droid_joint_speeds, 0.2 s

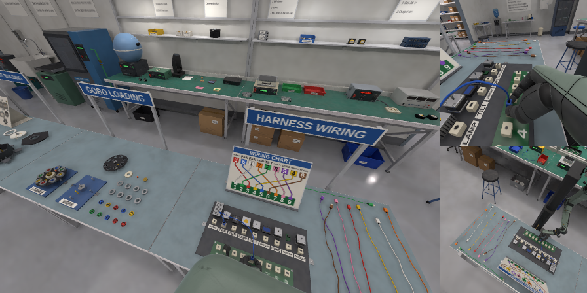R joints 75 -31 114 -52 -69 136, -11 -301 852, -4 -63 -78, -100 6 0, 1, tips 20 42 149, 23 71 150, 9 54 76, -14 51 68. Torso joints 753. Base. Head -68 42. Camera 61 -77 1740, 27 -69 -67, -93 -37 0

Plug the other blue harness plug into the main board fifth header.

[0.00, 0.01, -0.04, -0.01, 0.02, 0.02, 1.00, 0.000, 0.000, 0.000, 0.000, 0.000, 0.000, 0.000, 0.000, 0.000, 0.000, 0.000, 0.000, 0.000, 0.000, 0.000, 0.00, 0.00, 0.00]
